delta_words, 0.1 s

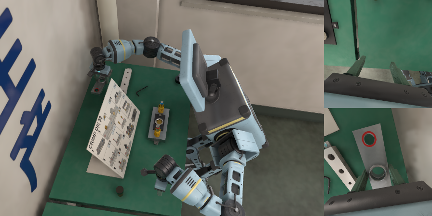R -281 1347 1160, 0 100 0, -96 0 27, 56. L 80 1283 489, 1 100 -1, 28 1 96, 70. Base. Camera 2260, 5 81 58, 100 -6 0

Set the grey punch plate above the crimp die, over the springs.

R right 1 up 22 near 1 close 10 L right 1
